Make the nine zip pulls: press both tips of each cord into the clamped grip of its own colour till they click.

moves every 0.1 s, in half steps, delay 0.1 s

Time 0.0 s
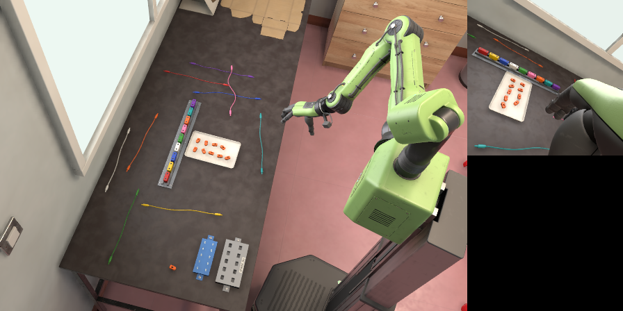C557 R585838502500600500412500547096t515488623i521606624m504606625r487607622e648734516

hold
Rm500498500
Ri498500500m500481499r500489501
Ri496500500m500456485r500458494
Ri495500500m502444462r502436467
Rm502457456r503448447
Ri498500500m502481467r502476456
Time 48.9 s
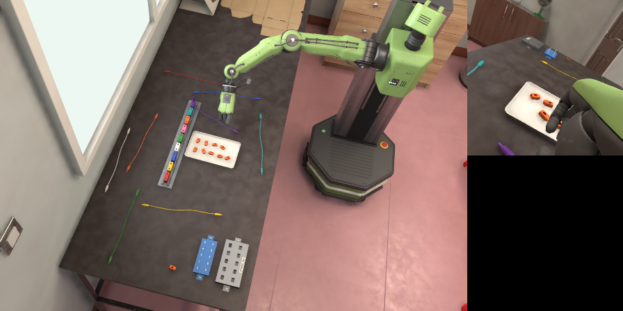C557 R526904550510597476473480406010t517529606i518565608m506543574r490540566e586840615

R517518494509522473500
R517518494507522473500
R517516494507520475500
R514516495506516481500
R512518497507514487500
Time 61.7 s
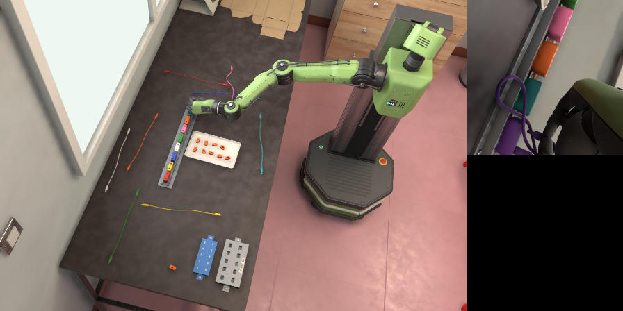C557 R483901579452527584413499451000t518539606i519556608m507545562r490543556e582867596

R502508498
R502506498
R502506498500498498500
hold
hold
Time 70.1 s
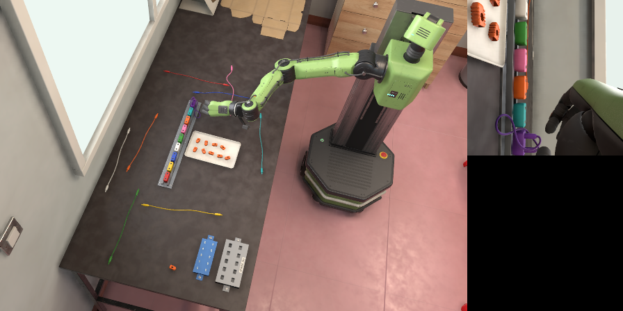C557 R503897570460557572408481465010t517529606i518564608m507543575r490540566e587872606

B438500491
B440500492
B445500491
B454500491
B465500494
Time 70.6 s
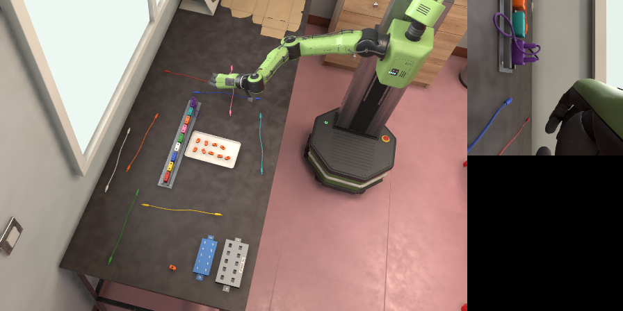C557 R511897609463557573407480468010t517529606i518564608m507543575r490540566e595872641

B478500496
B490500500
B499500510
B501500527
R502500496 B501500545
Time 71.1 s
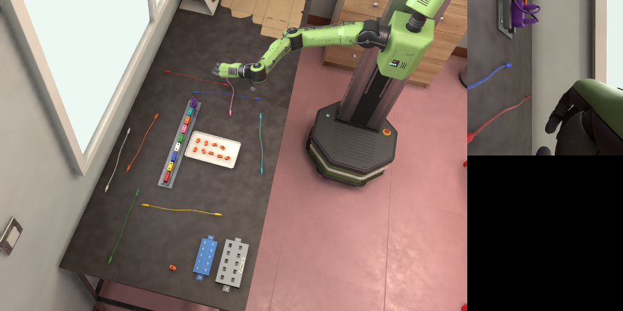C557 R513897621463557573407480468010t517529606i518564608m507543575r490540566e598872652

R504498498 B500500558
R504498498500500500500 B500500563
B499500561
B500500551
B500500537
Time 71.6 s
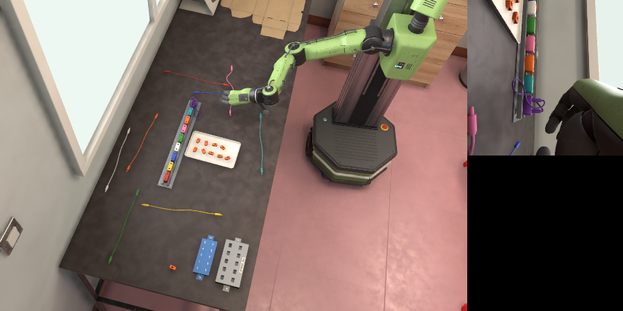C557 R523897578449557564416481450010t517529606i518564608m507543575r490540566e599873626

B500500518
R498500502
R496500504
hold
hold
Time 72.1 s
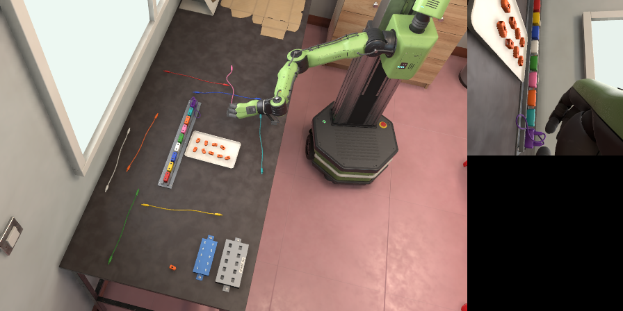C557 R528897564445557561419481444010t517529606i518564608m507543575r490540566e601872618

hold
R507502489494502497500
R514504478485504493500
R519506468479504490500
R522508462475506489500
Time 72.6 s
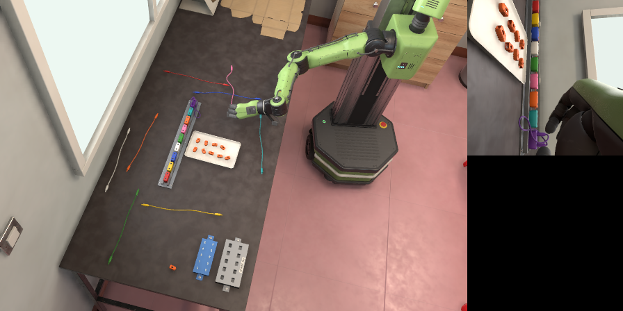C557 R529898562447561558418480447010t517529606i518564608m507543575r490540566e602874616

R526510457472508487500
R527512453471508487500
R527510449469508487500
R529510447468508485500
R528510445470510485500
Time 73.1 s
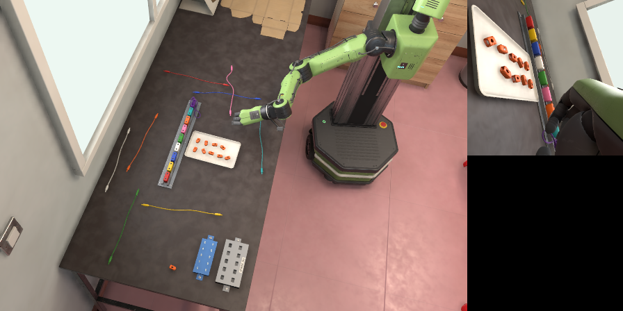C557 R536901550459580543412477458010t517529606i518564608m507543575r490540566e605879607

R528512445470510485500
R528512443470510485500
R530510443470510485500
R530510441470512485500
R530510439470512485500
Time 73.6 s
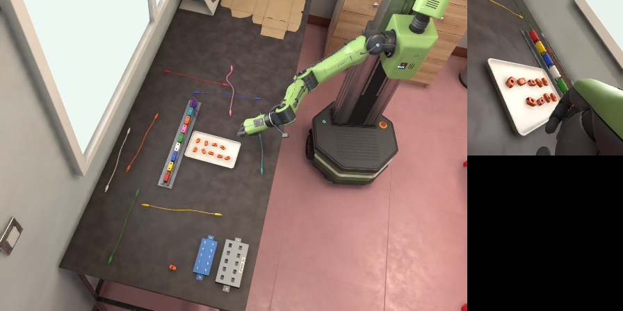C557 R545905533475594521406481473010t517529606i518564608m507543575r490540566e611882596

R530510437470512485500
R532510436470512485500
R532510436470512485500
R532510436470514485500
R530510439472514487500
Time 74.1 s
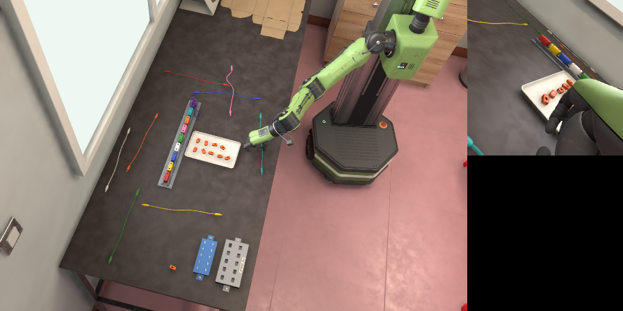C557 R554908515490599496401489489010t517529606i518564608m507543575r490540566e617882584

R528508441474512487500
R525510449479510488500
R520512460483508492500
R512520479490504497500
R503526494
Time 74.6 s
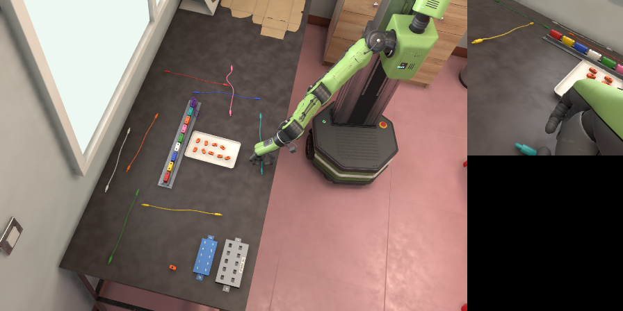C557 R561911500500597475400500501010t517529606i518564608m507543575r490540566e623880576

R500520500
hold
hold
hold
R500506500
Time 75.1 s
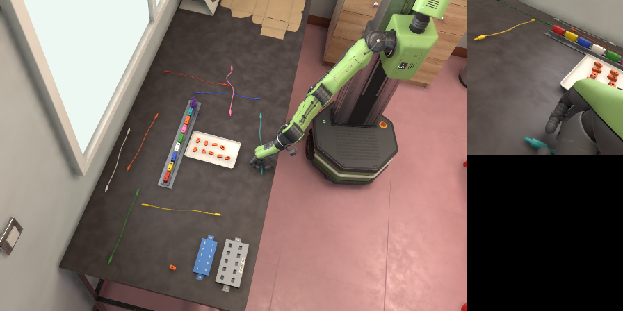C557 R561915499500596473400500501010t517529606i518564608m507543575r490540566e624882576

R502512498
R502514498
R500510500t500503500i500498500
R500510500t501504498i501496498m500500499
R500510500t500503500i500498500m499500500
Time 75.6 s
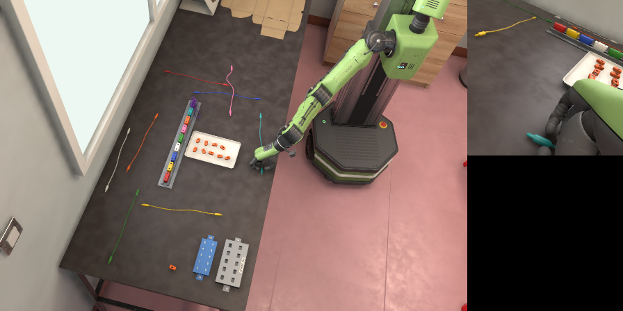C557 R561917499500596473400500501008t517530606i518563608m507543575r490540566e624882576

Rt501504498i501496498m500500499r500500499
Rt500500501i500500501m500500501r500500501
Rt500502499i500496498m500500499r500500499
Rt501507498i501492497m500500497r500500497
Rt501512494i502487493r500500497
Rt501512494i502489494m500500497r500500497
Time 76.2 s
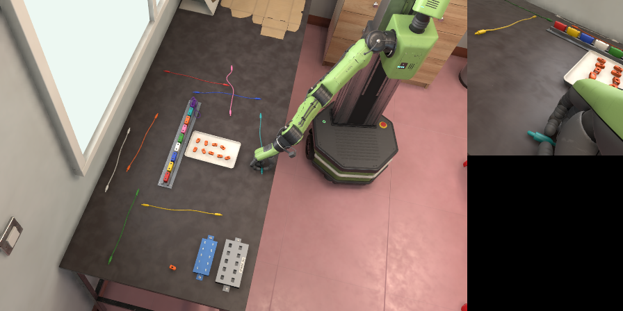C557 R561918499500596473400500501000t518535605i519558606m506543573r490540565e624883576

Rt500507497i501493497m500500497r500500497
Rt500502500i501496500m500500497
Ri501496499m500500497r500500497
Rm500500497r500501497
Rt501505498i501494497m500500497
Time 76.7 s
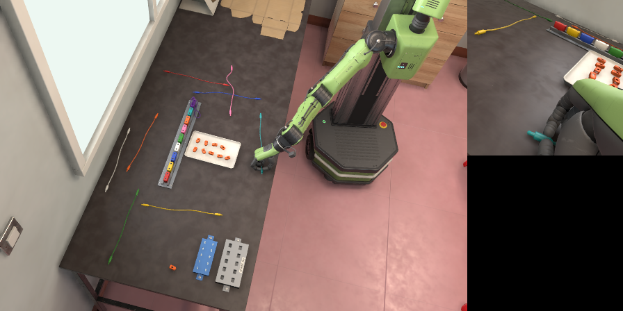C557 R561918499500596473400500501000t518537605i519556607m506543568r490540560e624883576

R502500500
R502488500t500505498m500501497r500501498
R502472500
R502452502502496504500
R504438504505488508500m500501499r500501499
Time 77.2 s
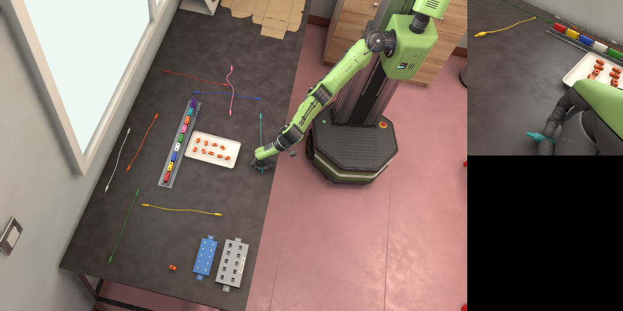C557 R562916499500596473400500501000t518537605i519556607m506544564r490542557e624882576

R507424505509482513500
R511410507512476515500
R515400509512474519500
R517396512512472521500
R520398514512472521500t501506498
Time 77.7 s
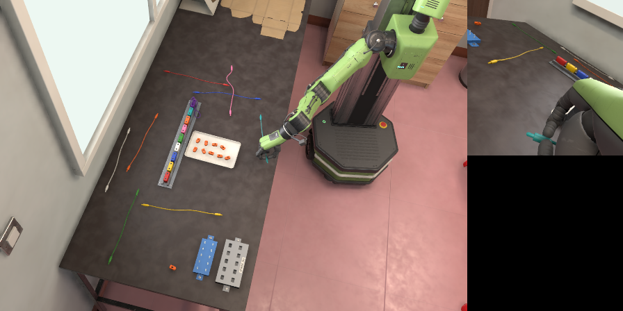C557 R564894501491598480402488483000t518537605i519556607m506545563r490543556e621879578

R521396512512472521500t501505498
R523396512512472521500
R528400513512472521500
R531406509510472521500
R533412505508472521500
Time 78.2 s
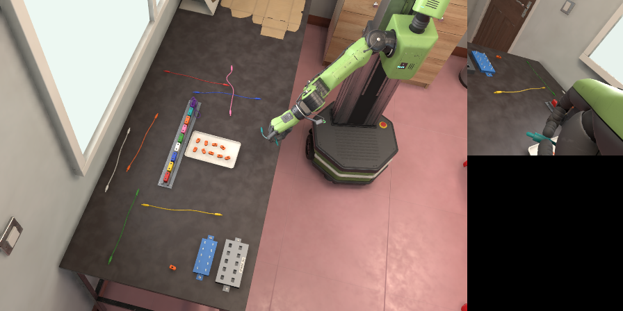C557 R569866505476596487414473456000t518537605i519556607m506545563r490543556e619873577

R536420496508470521500
R537430486508468521500
R541442472508468519500
R542454461506468517500
R545464449504468518500
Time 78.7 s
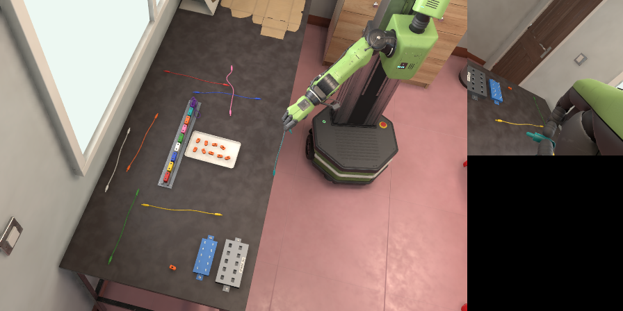C557 R578846503461591486437462432000t518537605i519556607m506545563r490543556e622868571

R548472439504468518500
R549480429504468518500
R550482424504468518500
R552484420504468520500t501506497i501494496
R554484416504468520500t501505498i501494497
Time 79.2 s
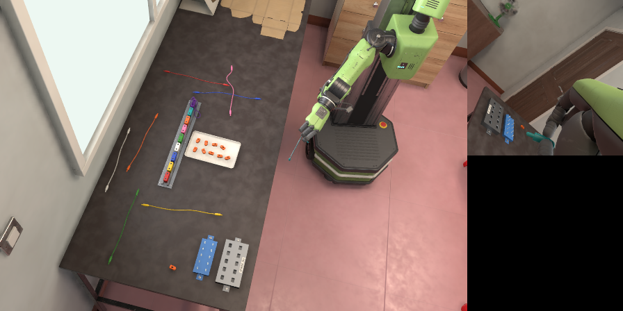C557 R590838486452585476467458415000t518537605i519556607m506545563r490543556e632864561

R555486414504468520500t501506498i501494496
R555486414502470520500t501507497i501492495
R554488418502472520500t501509496i501491494
R550488424502474520500t501510495i502490494
R544490435502478518500t502512494i503488493
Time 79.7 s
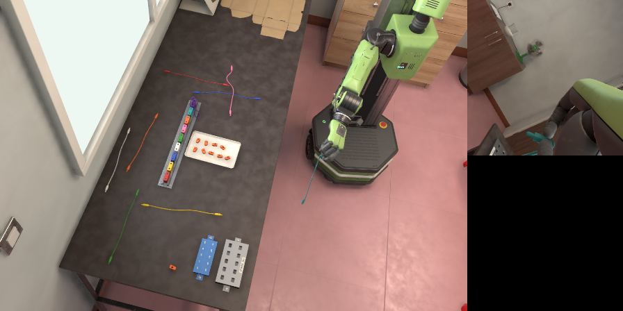C557 R604834463446576465501459409000t518537606i519556607m506545563r490543556e644857552

R535492450501484514500t502513493i503487492
R519494472501490508500i503487491
Rt501511494i503489492
R502498500t501506497i502492495
R502500500t500504498i501494496
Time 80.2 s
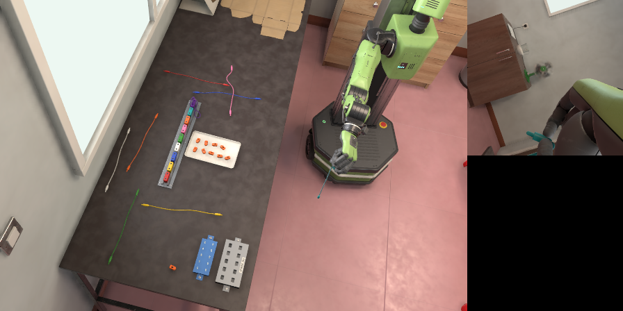C557 R611832452443571459517461409000t518538606i519556608m506545563r490543556e650850549

hold
hold
hold
B501500499
B505500497
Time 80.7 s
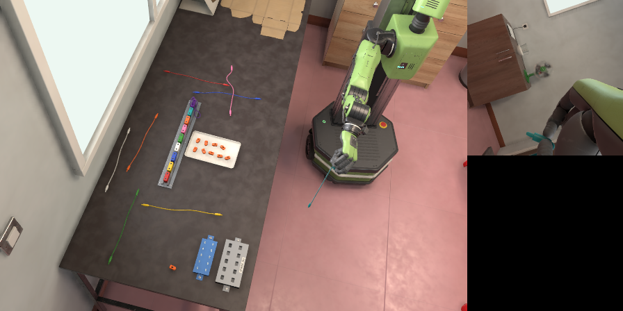C557 R611832452443571459517461409000t518537606i519555607m506545563r490543556e650850549

B512500493
B519500488
B525500484
B531499481
B537499477
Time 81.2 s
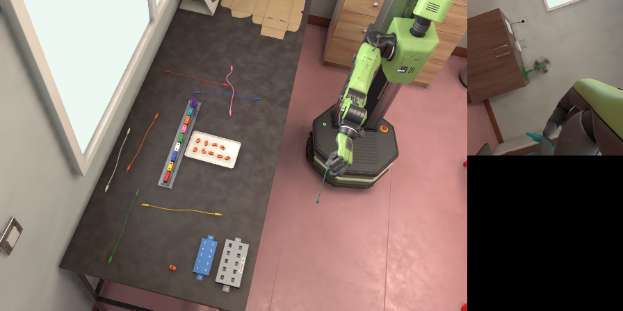C557 R605832448441571461514461409000t518537606i519555607m506545563r490543556e647850543

R498502500 B543499474
R498502498 B548499472
B553498468
R498500500 B558498465
B561498463
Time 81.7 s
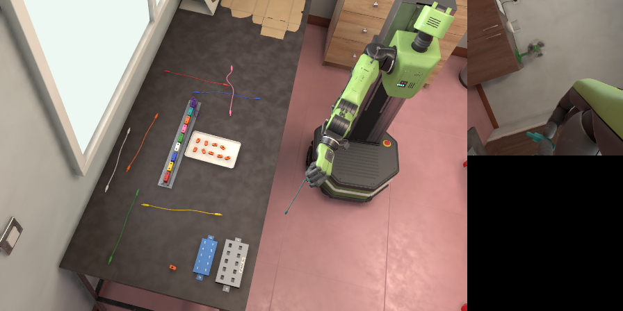C557 R584832437438571467504461408000t518537606i519555607m506545563r490543556e635850528

R500502500500500500500 B565498462
B567497459
R498500500 B570497457
B571497457
B573497458
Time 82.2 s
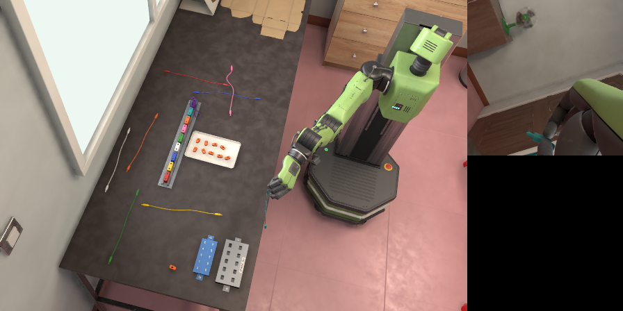C557 R551833426433571477490461408000t518537606i519555607m506545563r490543556e616850508

B573497456
B573497456
B572497457
B571497457
B569497458
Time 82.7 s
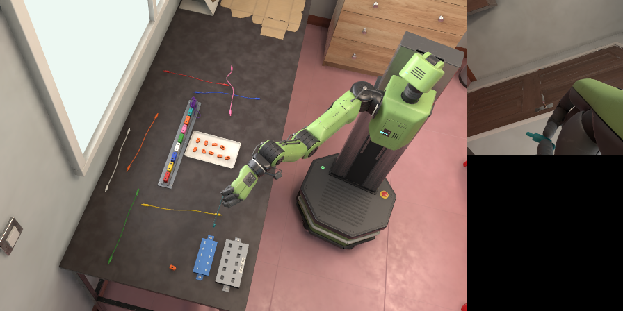C557 R513832418430571488475461411000t518537606i519555607m506545563r490543556e590850488

B567497460
B564497463
B560498465
R502498502 B556498468
R502498500 B551498470
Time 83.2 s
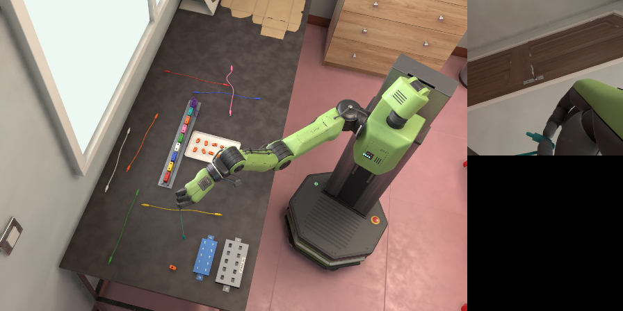C557 R477833417430571499462461416000t518537606i519555607m506545563r490543556e565850475

B546498472
B541499476
B535499480
B529499483
R504498500 B523499486
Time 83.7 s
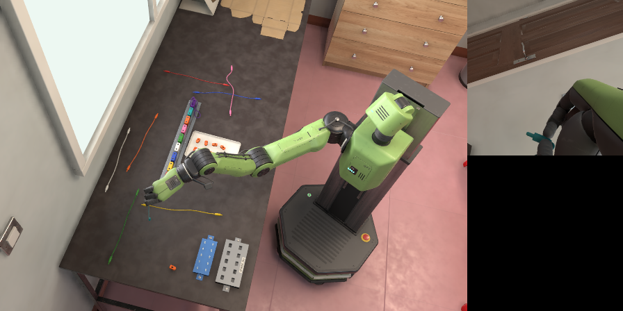C557 R454833419430571506454461420000t518537606i519555607m506545563r490543556e547850468

B516499491
B509499495
B504499496
B501499488
B500499474
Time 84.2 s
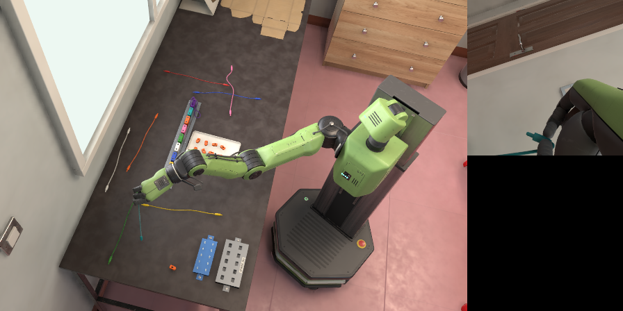C557 R447833419430571508451461422000t518537606i519555607m506545563r490543556e541850465

R498500504 B499499457
R497498506 B500499444
R498498504 B500499435
R500498502 B500499431
Ri502494495 B499499430
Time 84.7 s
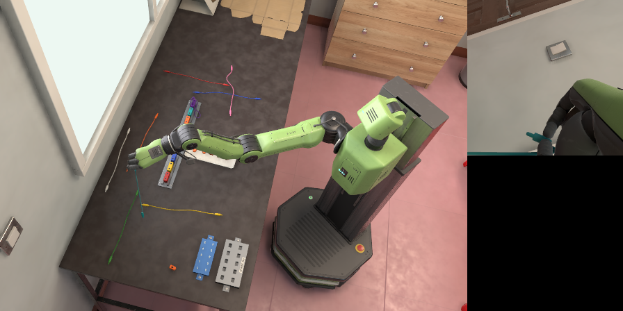C557 R439832456432571520439461431000t518537606i519555607m506545563r490543556e539850485

B500499433
B500499439
B499499449
B499499463
R502498496 B499499478
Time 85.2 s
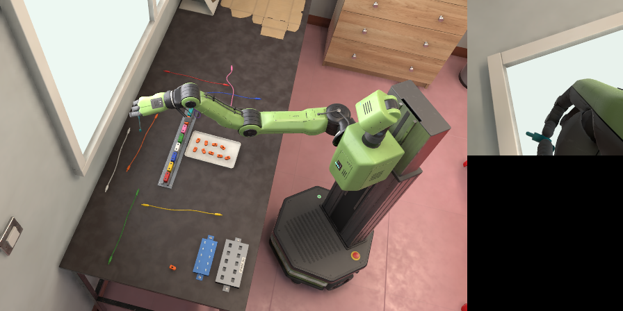C557 R437833509439571535425461447000t518537606i520555607m506545563r490543556e542850514

hold
R499502494
hold
hold
hold
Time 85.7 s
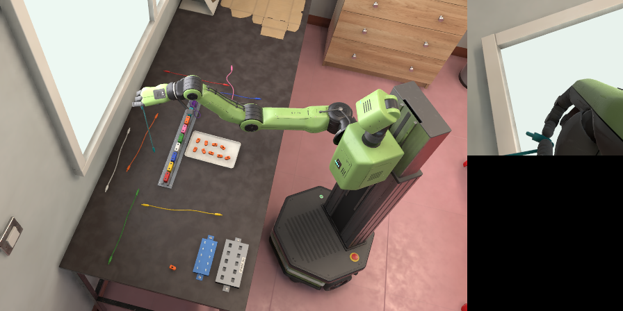C557 R439832516440571537423461450000t518537606i520555607m506545563r490543556e543850518

B500500500
R500500498
hold
hold
hold
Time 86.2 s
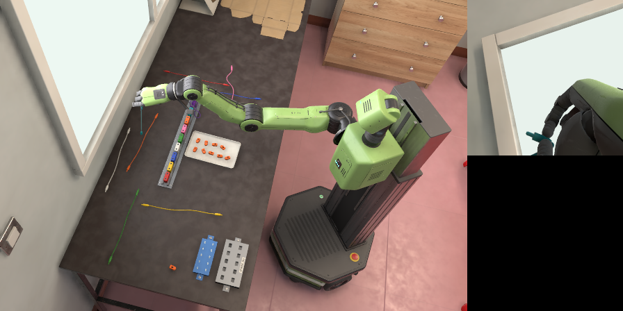C557 R439833516440571537423461450000t518537606i520555607m506545563r490543556e543850518

hold
hold
hold
hold
hold
